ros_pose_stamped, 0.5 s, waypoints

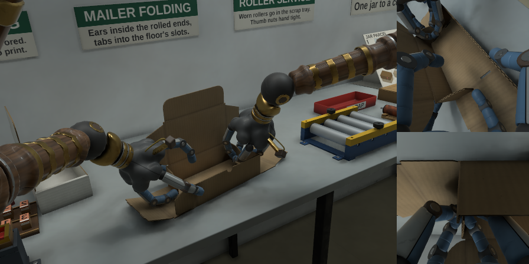R 658 -137 832, 54 9 -84, 47 79 39, 4, tips 0 -12 177, 11 2 177, 1 12 177, -11 -2 176. L 595 88 853, 12 -75 -65, -99 -16 0, 134, tips 0 77 179, 59 0 177, 1 -77 179, -39 0 174. Base. Camera -94 362 1283, 83 -41 -38, -47 -88 -8
right_pose: {position: {x: 0.6583, y: -0.1369, z: 0.8325}, orientation: {x: 0.293, y: 0.913, z: 0.130, w: 0.253}}
right_gripper: {position: 0.0035}
right_thumb: {thumb_x: 0.0000, thumb_y: -0.0115, thumb_z: 0.1766}
right_index: {index_x: 0.0112, index_y: 0.0017, index_z: 0.1769}
right_middle: {middle_x: 0.0007, middle_y: 0.0116, middle_z: 0.1766}
right_ring: {ring_x: -0.0106, ring_y: -0.0015, ring_z: 0.1756}
left_pose: {position: {x: 0.5946, y: 0.0880, z: 0.8533}, orientation: {x: 0.692, y: -0.587, z: 0.320, w: 0.272}}
left_gripper: {position: 0.1338}
left_thumb: {thumb_x: 0.0000, thumb_y: 0.0765, thumb_z: 0.1787}
left_index: {index_x: 0.0595, index_y: 0.0001, index_z: 0.1774}
left_middle: {middle_x: 0.0008, middle_y: -0.0769, middle_z: 0.1786}
left_ring: {ring_x: -0.0392, ring_y: 0.0001, ring_z: 0.1741}
base: {forward: 0.0000, left: 0.0000, turn_left: 0.000}

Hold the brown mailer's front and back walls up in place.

right_pose: {position: {x: 0.6578, y: -0.1372, z: 0.8298}, orientation: {x: 0.293, y: 0.914, z: 0.127, w: 0.248}}
right_gripper: {position: 0.0157}
right_thumb: {thumb_x: 0.0000, thumb_y: -0.0185, thumb_z: 0.1769}
right_index: {index_x: 0.0202, index_y: 0.0012, index_z: 0.1772}
right_middle: {middle_x: 0.0005, middle_y: 0.0191, middle_z: 0.1772}
right_ring: {ring_x: -0.0188, ring_y: -0.0006, ring_z: 0.1760}
left_pose: {position: {x: 0.5947, y: 0.0877, z: 0.8535}, orientation: {x: 0.692, y: -0.586, z: 0.321, w: 0.272}}
left_gripper: {position: 0.1211}
left_thumb: {thumb_x: 0.0000, thumb_y: 0.0743, thumb_z: 0.1787}
left_index: {index_x: 0.0597, index_y: 0.0001, index_z: 0.1772}
left_middle: {middle_x: 0.0007, middle_y: -0.0760, middle_z: 0.1787}
left_ring: {ring_x: -0.0389, ring_y: 0.0001, ring_z: 0.1742}
base: {forward: -0.0001, left: 0.0000, turn_left: 0.000}
